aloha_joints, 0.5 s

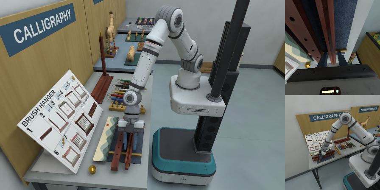R joints -52 40 109 70 19 77, 373 513 39, 0 49 -87, -100 -1 0, 32. Torso joints 442. Base. Camera 285 1047 687, 6 -83 -56, -100 -8 2
[-0.910, 0.706, 1.897, 1.216, 0.333, 1.344, 0.29, 0.442, 0.000, 0.000, 0.000]

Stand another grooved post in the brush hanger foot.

[-0.909, 0.721, 1.898, 1.259, 0.328, 1.296, 0.00, 0.442, 0.000, 0.000, 0.000]
